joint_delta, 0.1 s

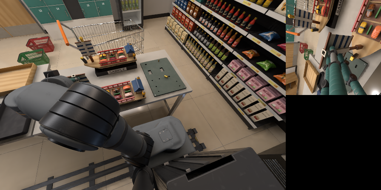R joints -96 43 9 111 -77 53 112, 454 391 296, 78 -1 -62, -33 -86 -39, 21. Torso joints 724. Base. Camera 6 148 727, 50 -16 -85, -30 -95 0

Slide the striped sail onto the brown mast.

R492511520532459471575479
